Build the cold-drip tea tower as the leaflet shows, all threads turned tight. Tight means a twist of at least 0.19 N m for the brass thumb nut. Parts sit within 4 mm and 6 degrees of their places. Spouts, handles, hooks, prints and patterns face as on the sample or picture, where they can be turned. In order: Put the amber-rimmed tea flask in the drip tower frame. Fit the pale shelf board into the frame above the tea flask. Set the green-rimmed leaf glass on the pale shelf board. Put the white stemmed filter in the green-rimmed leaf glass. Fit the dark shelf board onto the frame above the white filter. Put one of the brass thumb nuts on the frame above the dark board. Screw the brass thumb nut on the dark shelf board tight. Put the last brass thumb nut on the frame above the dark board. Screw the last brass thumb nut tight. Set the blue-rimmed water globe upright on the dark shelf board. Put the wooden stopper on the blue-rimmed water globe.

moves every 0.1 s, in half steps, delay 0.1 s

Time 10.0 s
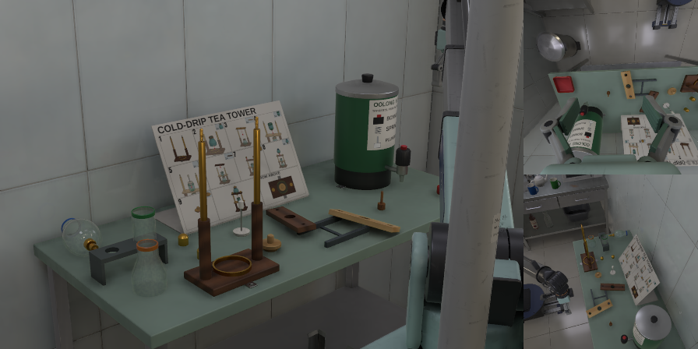C519 R617593689500600500423500436096e613544666

hold
B505500500
B518500500
B533500500
B541500500
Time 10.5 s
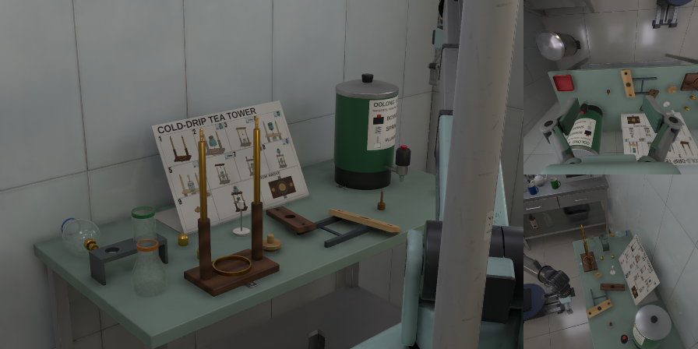C519 R615593692500600500423500436096e611544668

B537501500
B523501500
hold
hold
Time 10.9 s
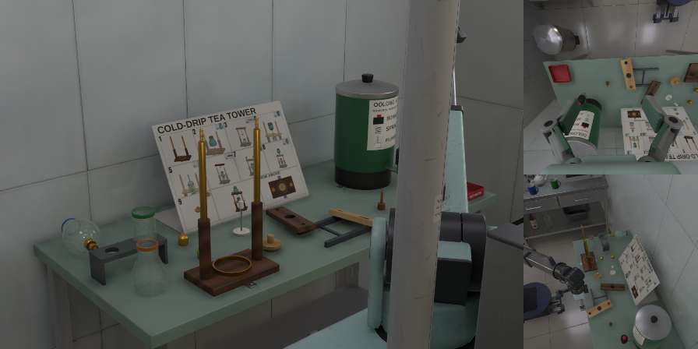C519 R605593703500600500423500436096e601544679

hold
hold
hold
hold
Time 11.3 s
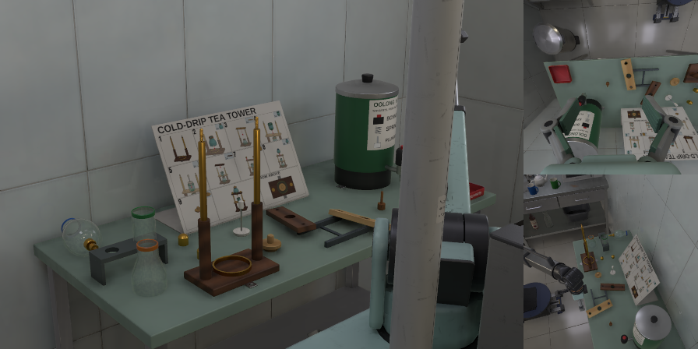C519 R606593702500600500423500436096e601544679

hold
hold
R482506486
R462514470
R433526448
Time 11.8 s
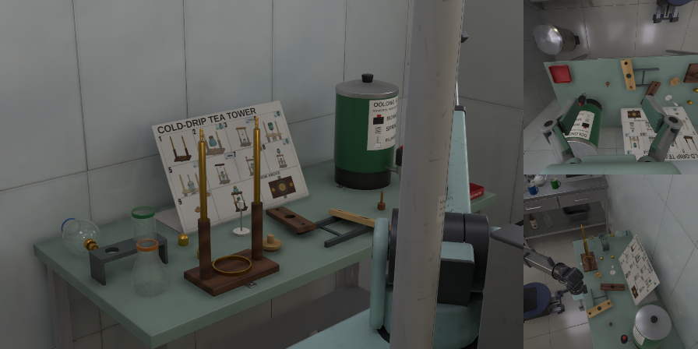C519 R606593702500600500423500436096e601544679

R413534434500500500496
R400540423
R395542418500500500494
R393542416
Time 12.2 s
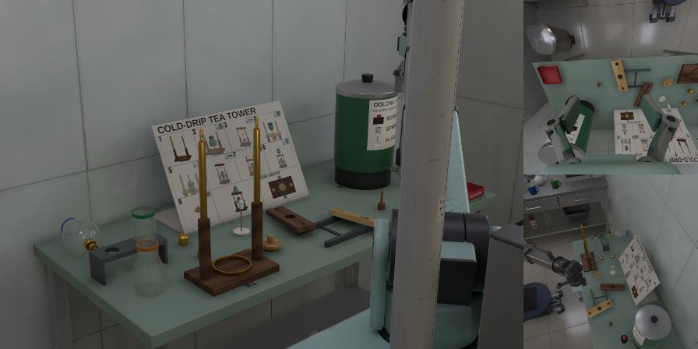C519 R593598693500600500423500436092e589549669

R393542416
R393542416
R393542418500500500496
R393542418
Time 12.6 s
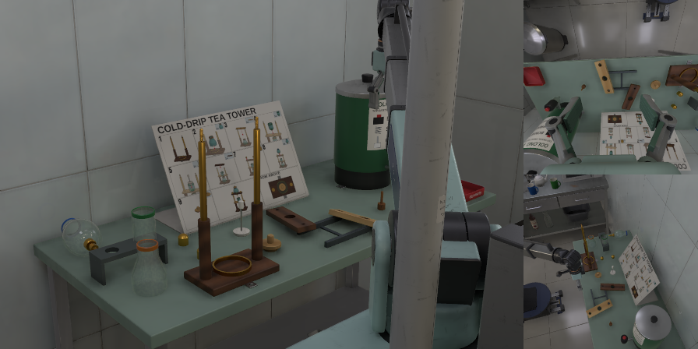C519 R575605679500600500423501436090e574556655

R395542418
R393542416
R393540416498500502497
R393540416
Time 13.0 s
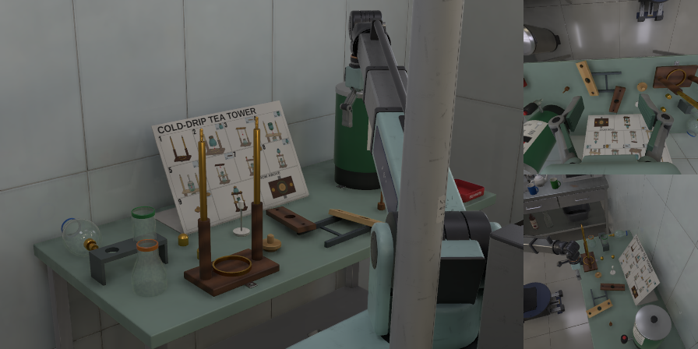C519 R558612665501600500423501436086e558563641

R393540416
R393542416
R393542416500500500496
R393542418
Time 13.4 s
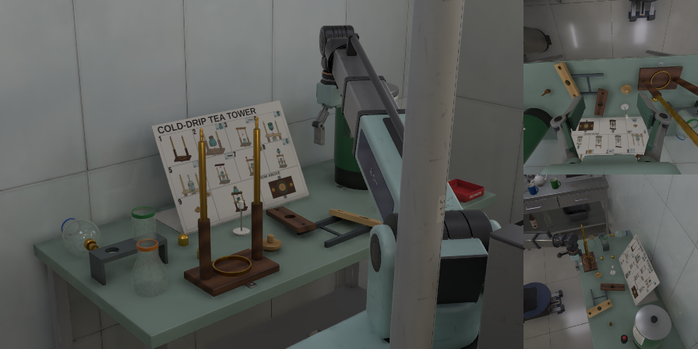C519 R540619651500600500423500436083e543569628

R393542418
R393542418
R393542416500500502497
R395542416
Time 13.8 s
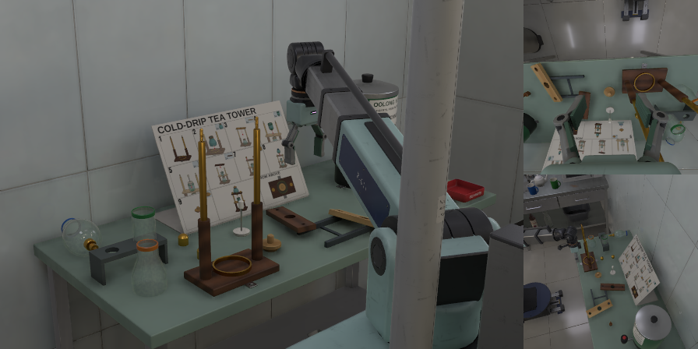C519 R522626638501600500423501436079e528576614

R395542416
R395540416
R393540416498500500497
R393540418
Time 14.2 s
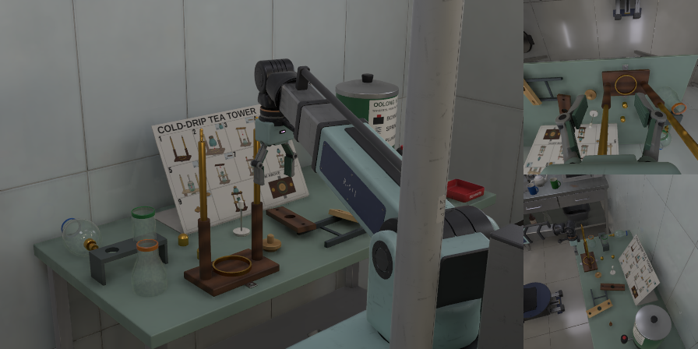C519 R504633624500600500423501436076e514582601

R393542418
R393542418
R392542420500500502496
R387542431
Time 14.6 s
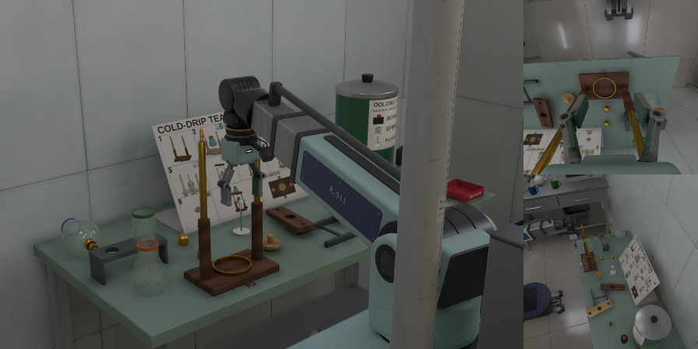C519 R487640611501600500423501436073e499588590

R381542446
R374540475
R369540502
R371536532
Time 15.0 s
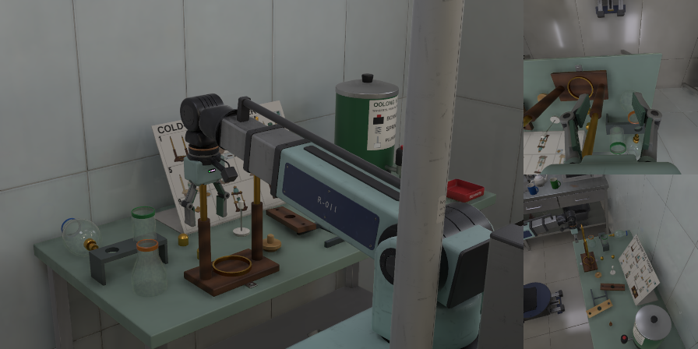C519 R467647601500600500423501436069e483593582

R375534551
R381530565
R389532566
R415538551
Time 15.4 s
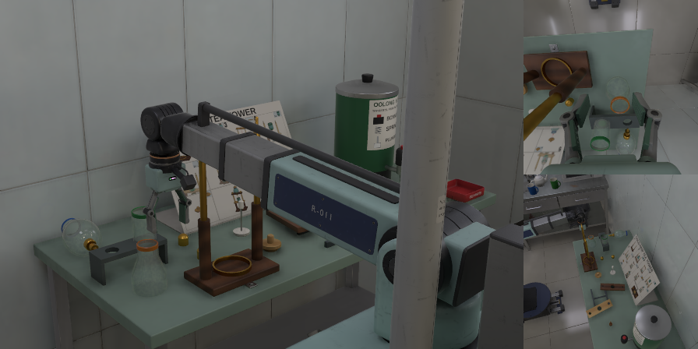C519 R447653608500600500423500436069e464598590

R448544533
R476534515
hold
hold
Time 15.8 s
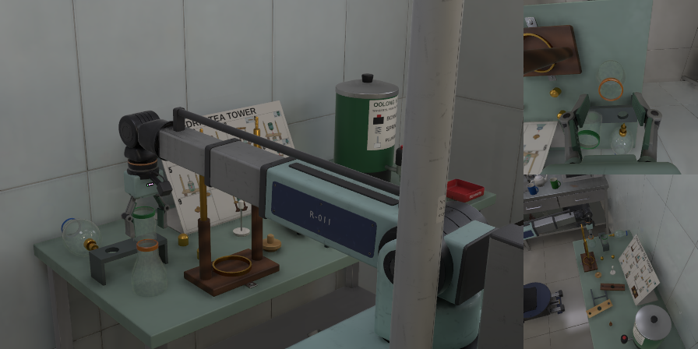C519 R435659615500600500423500436069e453603597

hold
hold
R502512500500498500500
R502524498
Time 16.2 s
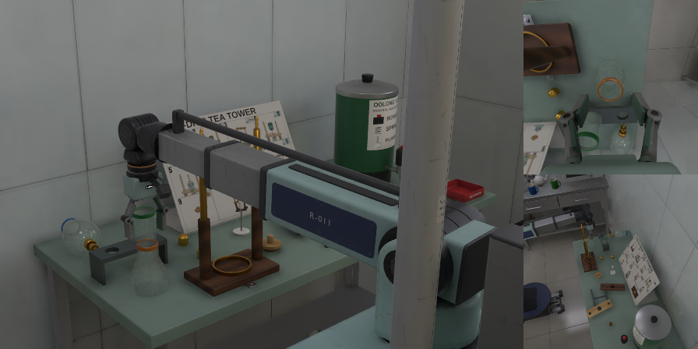C519 R435660615500600500423500436069e453604597

R504534498
R502534498
R502530500
R500522500
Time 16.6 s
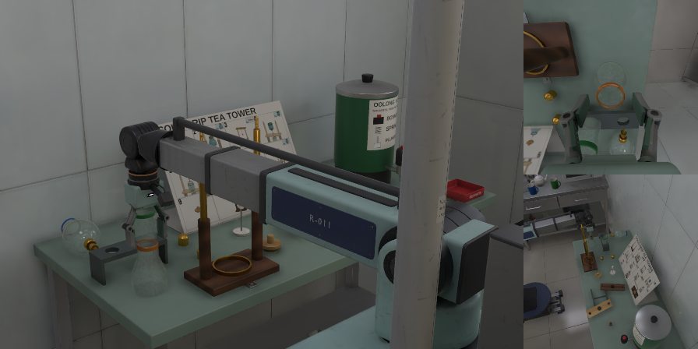C519 R436665614500600500424500436069e453608597

R500514500
hold
hold
R500500500500500500496
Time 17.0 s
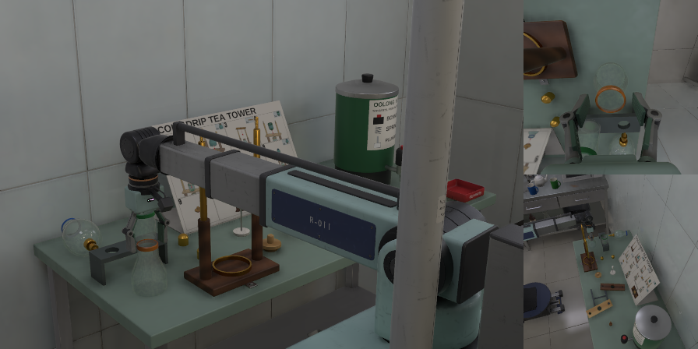C519 R436667614500600500424500436069e453610597

hold
R500500500500500500460
R500500500500500500460
R500500500500500500460
R500502500500500500490
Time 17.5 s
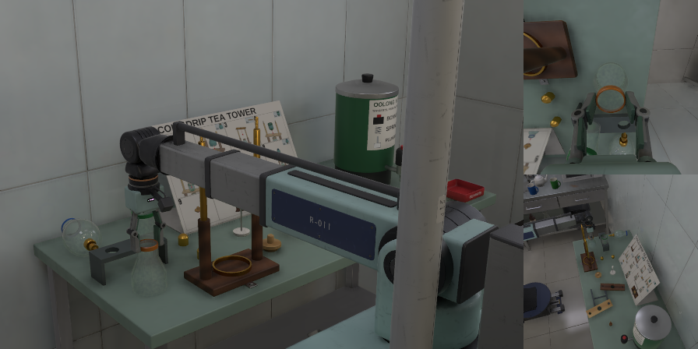C519 R436667614500600500424500436047e453610597

R500500500500500500490
R500500500500500500490
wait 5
R506480497
R517460490
R549450474
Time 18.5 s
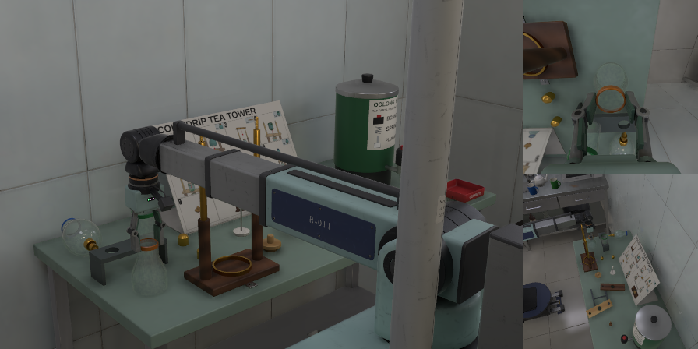C519 R436666614500600500424500436047e453610597

R581450456
R608458441
R621462437
R629466448
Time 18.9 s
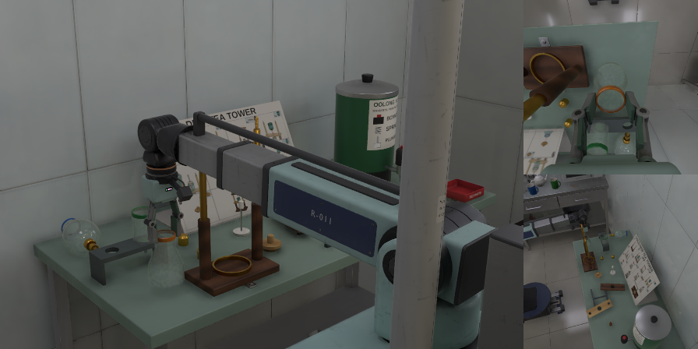C519 R449658607500600500424500436047e464603590

R635472468
R637476500
R633480530
R613486567
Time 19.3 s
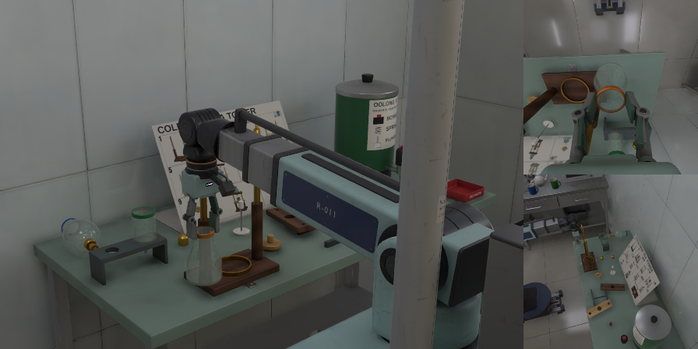C519 R471653603499600500424500436047e484599583

R584490599
R543496622
R510502630
R489512612
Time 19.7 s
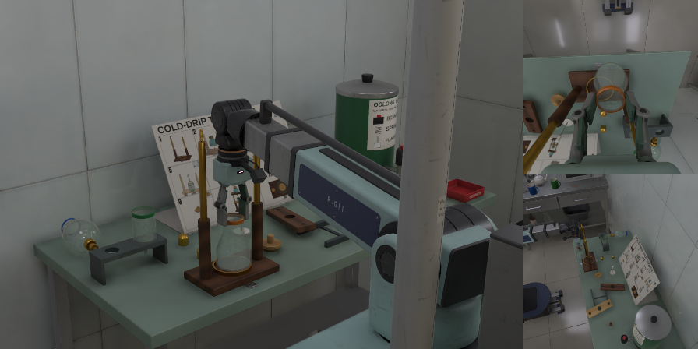C519 R484652618500600500424499436047e497598595

R484518585
R490514548
R495508523
R499502506
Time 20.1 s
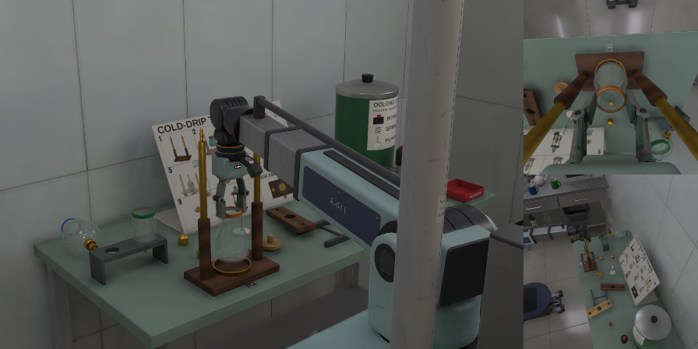C519 R482654632500600500424500436047e494599610

hold
hold
R500510498
R500520498
R500526498
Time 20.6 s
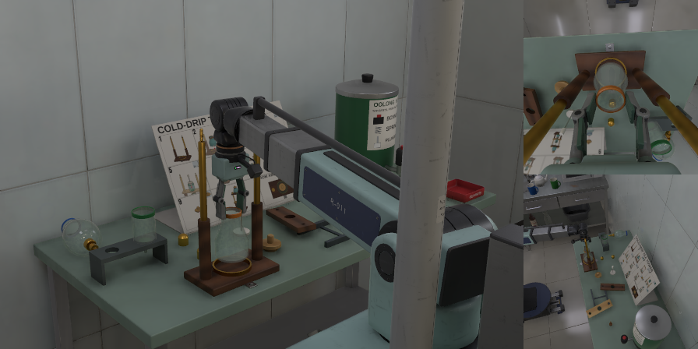C519 R482655632500600500424500436047e494600610

R500524500
R500522500
R500522500
R500520500
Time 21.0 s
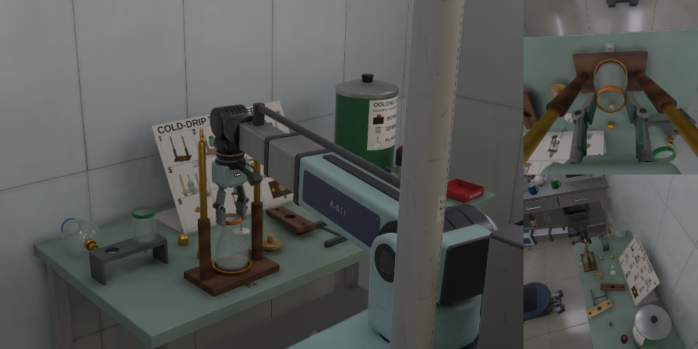C519 R482659632500600500424500436047e494603610

R500518500
R500512500
hold
hold
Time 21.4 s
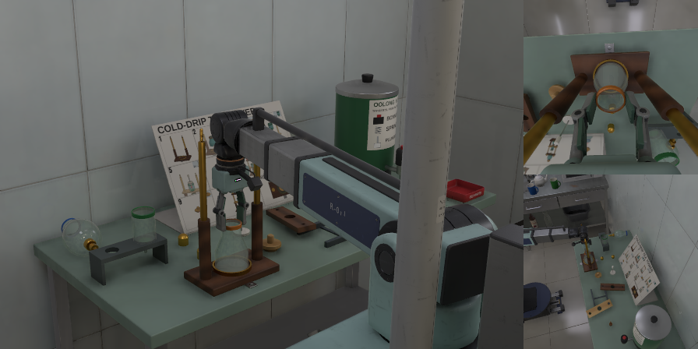C519 R482662632500600500424500436047e494606610

hold
R500502500500500500512
hold
hold
R500500500
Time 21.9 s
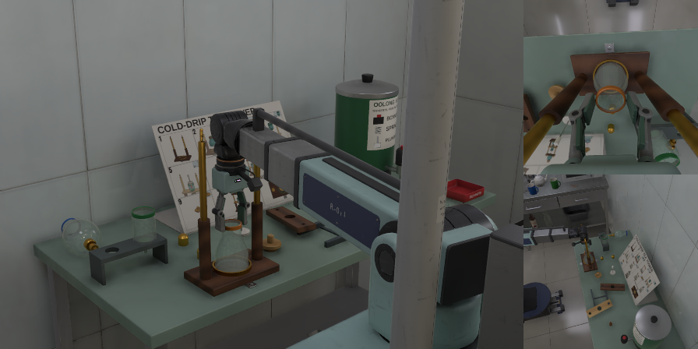C519 R482662632500600500424500436059e494606610

R500496498
R502478498
R509462493500506500507
R535460472498524500500
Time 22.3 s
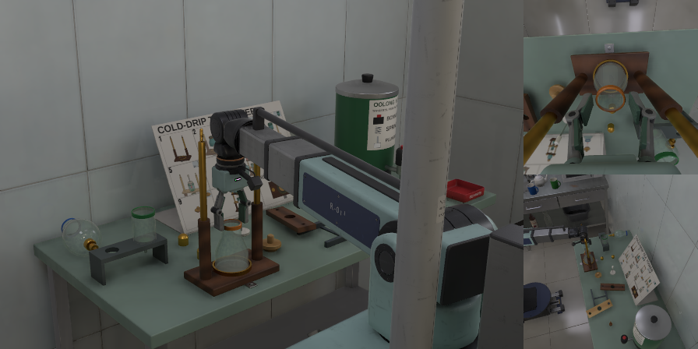C519 R482661632500600500423500436062e494606610

R566470450496546502507
R593486436494568503500
R610496442494584503500
R614506480492594501500
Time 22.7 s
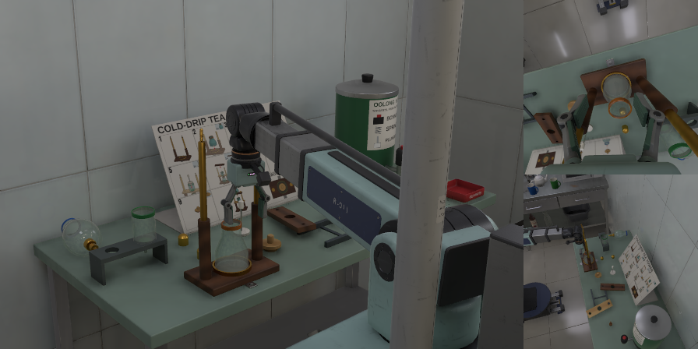C519 R493656624498600498409498458073e503601604

R612514525492598501500
R601520568490594501500
R590522594492588501503
R581522605492582499500
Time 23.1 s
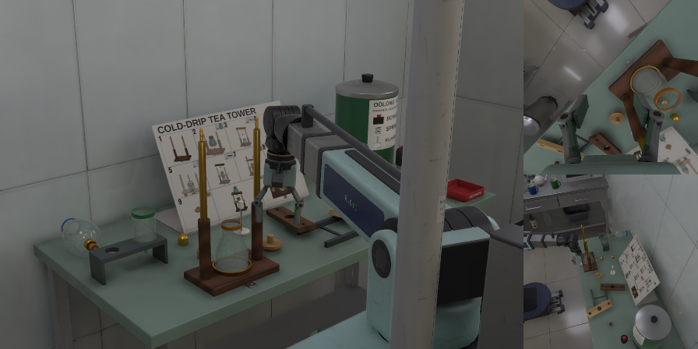C519 R511658628495600495401496511073e520603605

R578522609492580499500
R578522611490580497500
R580524611490580497500
R580524611490580497500
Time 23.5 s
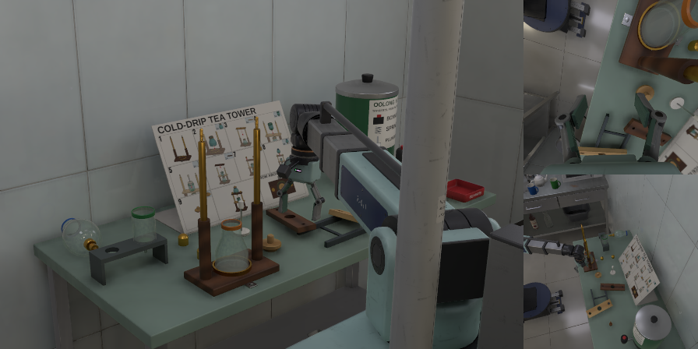C519 R524662646493599492416498555076e532606624

R578524609489580495500
R578522609489580495500
R578522611489580495500
R578522611489580495500
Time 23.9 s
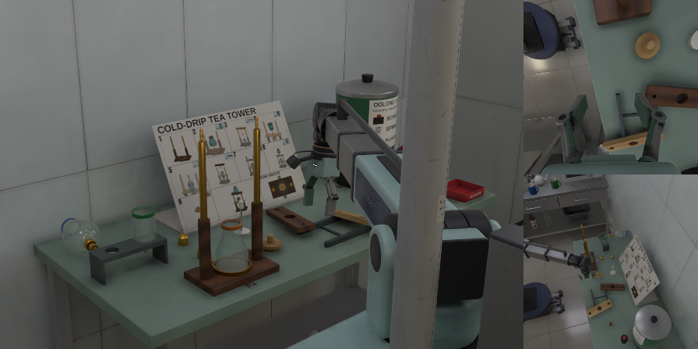C519 R537666664491599489450505586076e543609643

R578524611487580493500
R578524609487580493500
R578524609485580494500
R578522609485580494500
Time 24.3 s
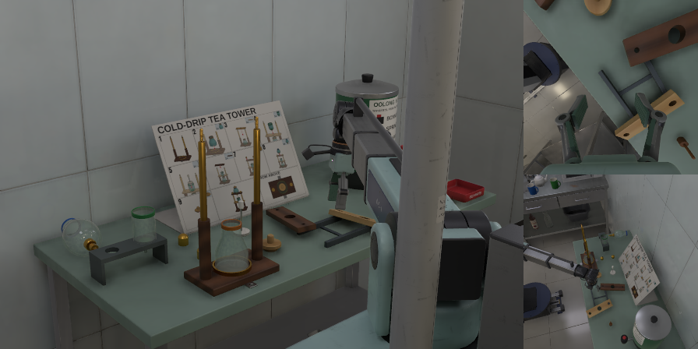C519 R550670683488598487493512599076e556613663

R578522609485578492500
R578524609485578492500
R573526602487574492500
R554534576489558493500
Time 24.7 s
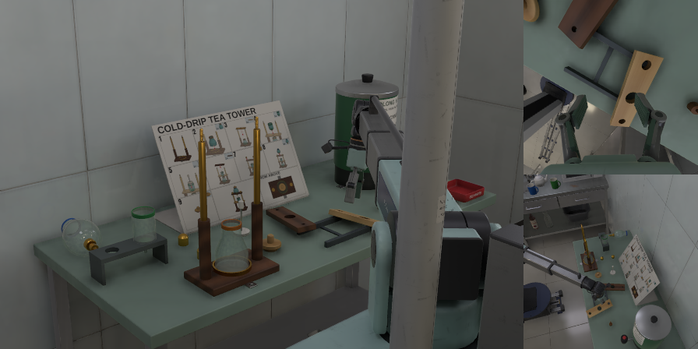C519 R562674701486598484538521590076e568617683

R532540547493538495500
R513534521
hold
R500506502
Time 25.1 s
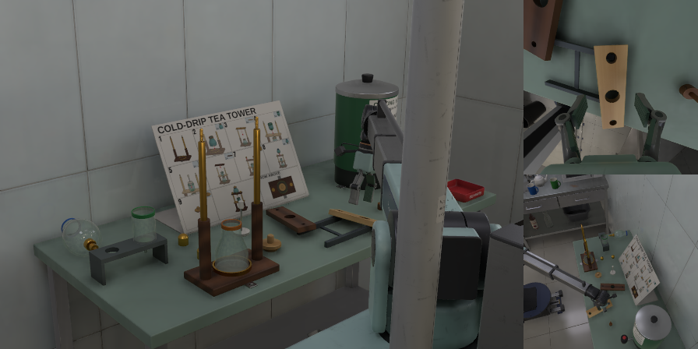C519 R568679709484597483557523579076e575622693

hold
R500500500
hold
R500510498
R497526494
R495542491
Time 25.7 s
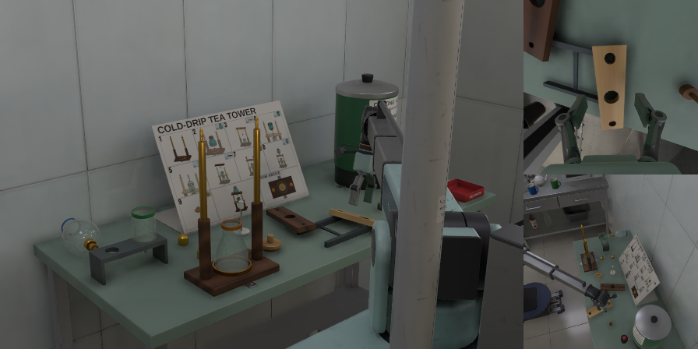C519 R568680709485597483557523579076e575623693

R493550491
R493546491
R495536495
R495524495
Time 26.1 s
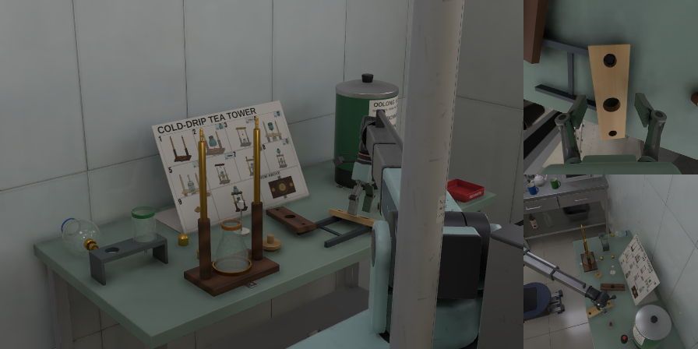C519 R567687707485597483557523579076e574629692

hold
hold
hold
R502500500500500500496
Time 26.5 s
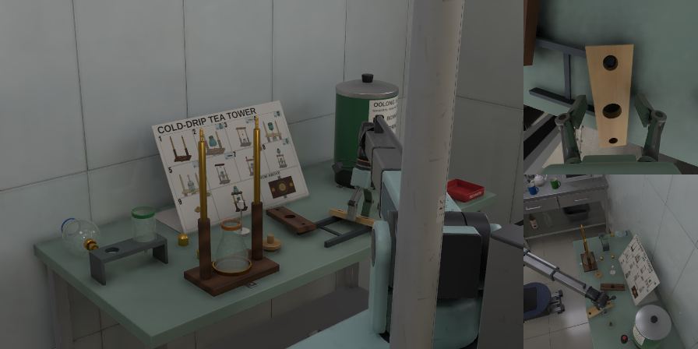C519 R566690707485597483557523579076e574632691

hold
hold
R500500500
R500500500500500500460
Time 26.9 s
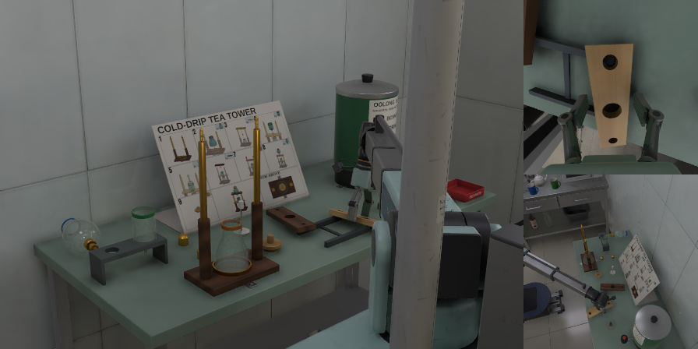C519 R567690707485597483557523579072e574632691

R500500500500500500460
R500500500500500500460
R500500500500500500490
R500500500500500500490
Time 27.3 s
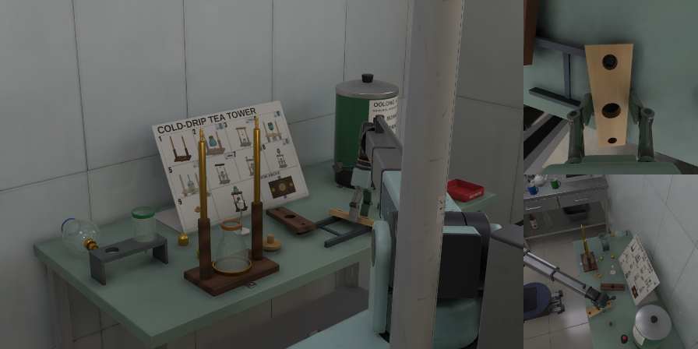C519 R567690707485597483557523579056e574632691

R500500500500500500490
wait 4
R496480498
R491456495500498500500
R476426481502492500500
R458408467504484500500
R442396455506476501500
